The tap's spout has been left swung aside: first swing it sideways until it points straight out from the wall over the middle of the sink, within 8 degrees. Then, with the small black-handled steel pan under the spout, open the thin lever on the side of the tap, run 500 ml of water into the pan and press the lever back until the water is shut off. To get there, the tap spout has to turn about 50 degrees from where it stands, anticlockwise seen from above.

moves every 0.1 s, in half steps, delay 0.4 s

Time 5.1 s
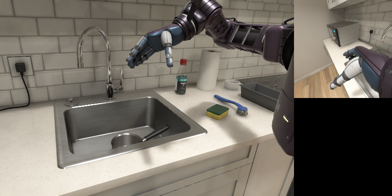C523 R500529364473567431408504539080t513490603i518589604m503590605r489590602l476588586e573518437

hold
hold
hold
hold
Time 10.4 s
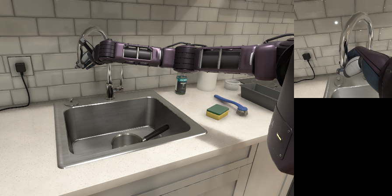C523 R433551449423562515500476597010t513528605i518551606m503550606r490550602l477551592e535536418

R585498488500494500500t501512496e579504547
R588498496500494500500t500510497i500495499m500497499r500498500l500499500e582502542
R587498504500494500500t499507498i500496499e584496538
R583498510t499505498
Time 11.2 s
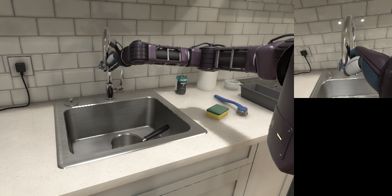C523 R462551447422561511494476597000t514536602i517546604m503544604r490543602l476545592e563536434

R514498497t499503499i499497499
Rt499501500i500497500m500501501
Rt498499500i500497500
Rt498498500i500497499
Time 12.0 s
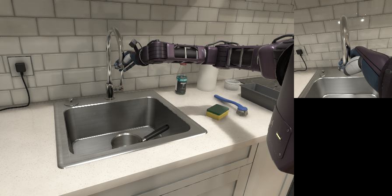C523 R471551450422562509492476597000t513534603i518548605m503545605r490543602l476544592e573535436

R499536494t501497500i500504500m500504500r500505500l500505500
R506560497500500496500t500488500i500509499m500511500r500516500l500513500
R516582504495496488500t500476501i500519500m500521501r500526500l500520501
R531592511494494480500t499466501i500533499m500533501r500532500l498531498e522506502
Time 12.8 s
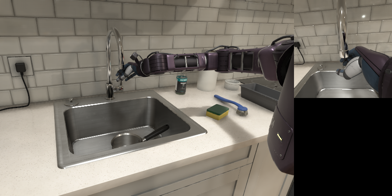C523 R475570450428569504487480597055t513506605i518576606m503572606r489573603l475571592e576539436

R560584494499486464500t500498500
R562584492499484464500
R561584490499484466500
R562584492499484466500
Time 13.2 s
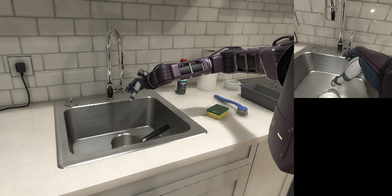C523 R486586451444583498476486596077t512495604i518585605m503585605r489585602l477584588e582539436

R560584492501482466500e506504499
R553580491499484470500e502502500
R543566492500488476500e500508498
R529546493498490484500
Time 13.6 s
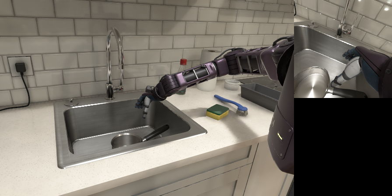C523 R501607449470595491461496592079t512493604i518585605m503585605r489586602l477585587e586540436

R514520497
hold
R500500498
hold
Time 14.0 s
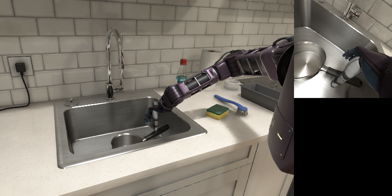C523 R509618448484598489454503589079t512493604i518585605m503585605r489586602l477585587e586542436

R500502498t500506500i500494500m500494500r500494500l500499501
R498516496t500512500i500488500m500488500r500488500l500495503
R498536496t500511500i500489500m500488500r500488500l500494503
R495554494t500510499i500490499m500488500r500488500l500491504
R493560493t500511500i500489500m500488500r500488500l500490502
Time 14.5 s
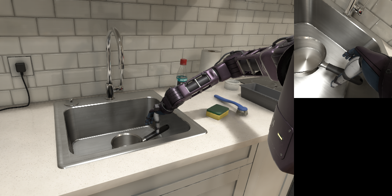C523 R509619448485598488453503588077t512495605i518583606m503584605r489585602l477585587e586542436

R495552494t500513500i500488500m500488500r500488500l500489501
R495540494t500512500i500488500m500488500r500488500l500488500
R498524496t500510500i500488500m500488500r500488500l500489500
R498514496t500510500i500488500m500488500r500488500l500488500
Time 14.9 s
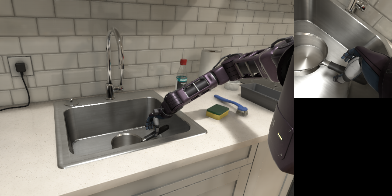C523 R508627447485598488453503588051t512507604i518571605m503571605r489571602l477577591e582547434

Rt500510500i500495500m500495500r500495500l500488500
Rt500504500i500495500m500496500r500496500l500495500
R496498504t500504500m500498500r500498500l500503500
R491496513500498498500t501505498i500495499m500497499l500499500
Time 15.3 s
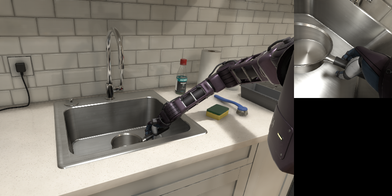C523 R507635447485598488453503588019t512522605i518554606m503554605r489554602l477560592e580551433

R484496526500494498500t501513495i499492497m500495498r500497500l500499500
R476496538500490500500t500502500i499500500m500499500r500499500l500495500
R467496553500486500500t500498501i500501501m500501501r500497500l500499500
R462496564502484500500t501503499i500499500m500501500r500495500l500499500e449494495
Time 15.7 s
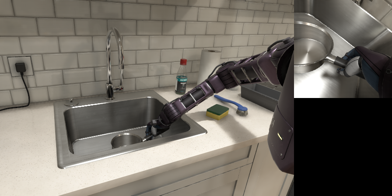C523 R507635448485598488453503588009t513528605i518549605m503549605r489550602l477557592e579551432

R463498560502486502500t501512496i500495498m500499499l500499500
R470498549502490502500t501512496
R479500534500494500500t501509498
R486500521500496500500t501508498i500496499m500499500l501498500
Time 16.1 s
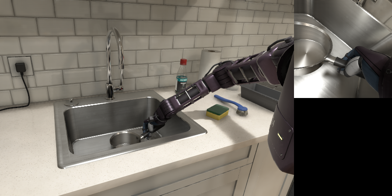C523 R501635458487598487445504583009t512527605i517548605m503548605r489547602l477554592e572551432

Rt501509497i500495498
R498500502t500509497m500499500
Rt500508498i500496499
Rt499507498
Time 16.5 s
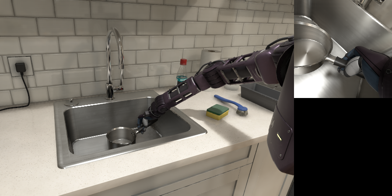C523 R496635466488598486440504580003t513531604i517546604m503547604r489544602l477553592e564551430

hold
R502498498t500504499i500498499
R502496498t500501500i500499499l500501500
R502484500t500498500i500502500m500502500r500502500l500503500
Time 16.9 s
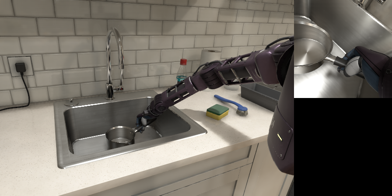C523 R496635467487598486439504580003t513530604i518546605m503546604r489544602l477553592e563551429

R504464502t500496500i500504500m500505500r500505500
R506440501501502506500t500489500i500512501m500512501r500518501l500508500
R510424499497504512500t500479500i500521500m500517501r500521500l500515500
R512416497492506521500t500478499i499522499l500513500
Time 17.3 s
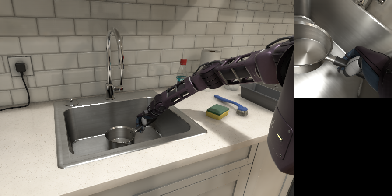C523 R496635467488598486440504580005t513529604i518547604m503546604r489544602l477554592e564551430

R507418493489508529500i499514499m500511500r500509499l500509499
R499422494489510533500t499498500i500503500r500505500l500504499
R492422499491512535500t499504501i500497501r500503500
R486422505493514533500t500506501
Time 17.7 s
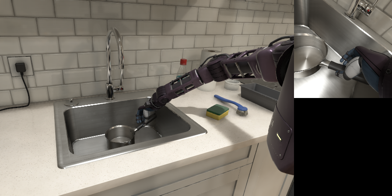C523 R497619467477596484442500582047t513507604i518570605m503564605r489565602l477568592e573543435

R481424512493516533500
R476426518493520533500
R472432525495522531500e504500500
R471436531497524530500e498504498
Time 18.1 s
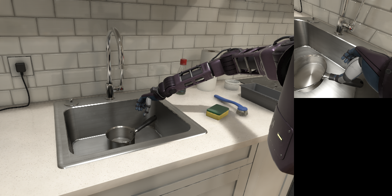C523 R494603468454587482451492587047t513509605i517569606m503568605r489569602l477571591e584539437

R471442537497524528500
R474448539496526526500
R476452540496528526500
R478456540496530524500
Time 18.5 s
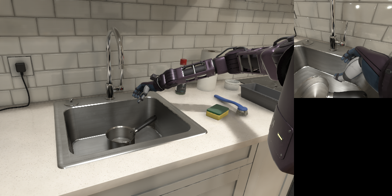C523 R488589474434574488468486593046t513510605i517569606m503568605r489569602l477571591e586539437

R480458540496530524500
R484460540496530522500
R487462537496530522500
R489464533498528520500
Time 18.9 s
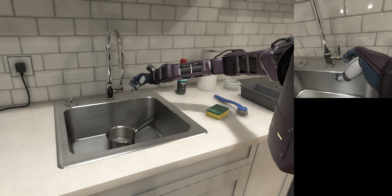C523 R483579483421561501489485598046t513510605i517569606m503568605r489569602l477571591e582543436

R492470527500524516500
R496478516499518512500
R498488504
R500494498
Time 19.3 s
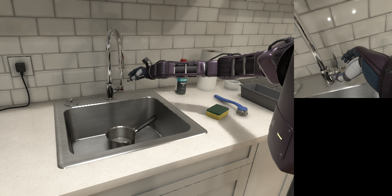C523 R480571492414549516511487599046t513510605i517569606m503568605r489569602l477571591e577546434

hold
hold
R471502507
R441506516
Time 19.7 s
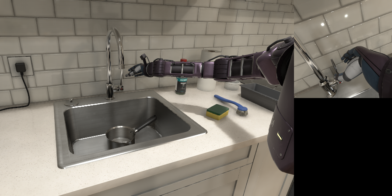C523 R480569494413546521517488598046t513510605i517569606m503568605r489569602l477571591e575547433

R429510515
R438508506
R457504496
R477498486e473496489
R499500466e517504506
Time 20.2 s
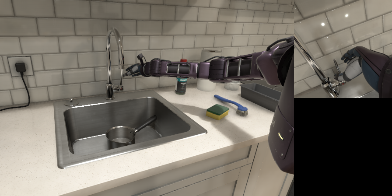C523 R471571496413546520516488598046t513510605i517569606m503568605r489569602l477571591e563549430

R517502448
R528514437
R528522435i500497500
R521526446r499493499
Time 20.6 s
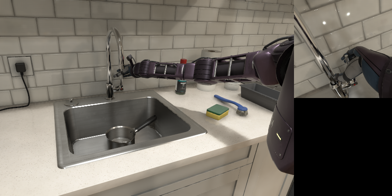C523 R464571495413546520517488598046t513510605i517569606m503568605r489569602l477571591e556548428

R517524462i500499500r499489500
R523512490r499487500
R535502509r500485499
R550502501r501485499
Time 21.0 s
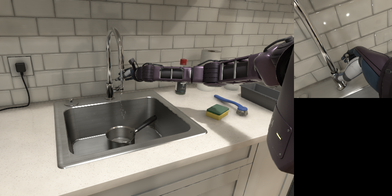C523 R469574485413545521517487598046t513510605i517569606m503569605r490578602l477571591e567553430

R554506481r501495499
R534506459r500503501e541494508
R507508447r500506501
R478506454
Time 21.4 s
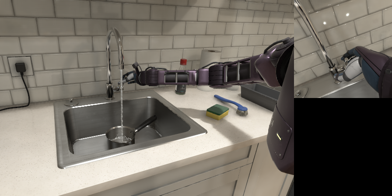C523 R474576483413546521517487598047t513510605i517568606m504571605r489566602l477571591e574553431

R463502467
R470498483
hold
hold
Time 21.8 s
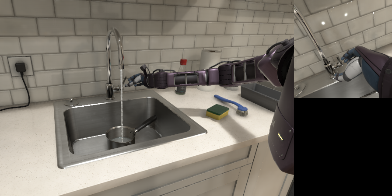C523 R480578475413546521517488598046t513510605i517568606m503569605r490568602l477571591e578553432

hold
hold
hold
hold
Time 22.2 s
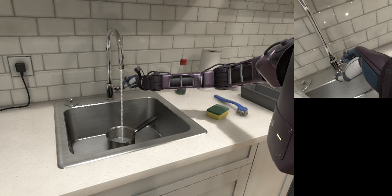C523 R475578473413546521517488598045t513510605i517568606m503569605r490569602l477571591e575554431

hold
hold
hold
hold
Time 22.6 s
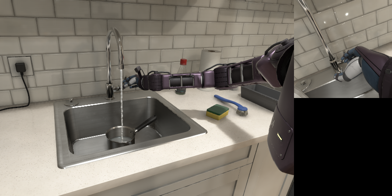C523 R475578473413546521517488598045t513510605i517568606m503569605r490569602l477571591e575554431

hold
hold
hold
hold
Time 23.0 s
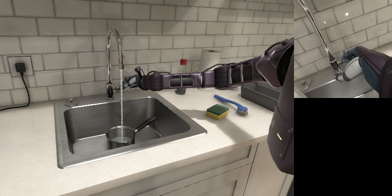C523 R475578473413546521517488598045t513510605i517568606m503569605r490569602l477571591e575554431

hold
hold
hold
hold
